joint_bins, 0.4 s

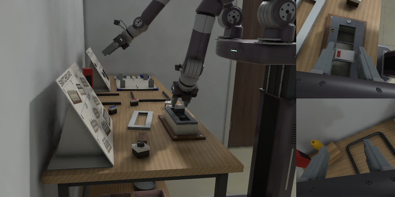R joints 8 30 46 65 25 -12 161, 667 -294 287, 75 -20 -63, -26 -97 -1, 68. L joints 2 28 78 63 75 42 17, 366 56 104, 0 -64 -77, -100 -1 1, 44. Torso joints 828. Base. Camera 663 1102 398, -15 -96 -25, -99 15 2

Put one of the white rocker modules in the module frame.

128 128 128 128 128 128 128 185 128 145 128 114 132 127 122 88 128 128 128 128
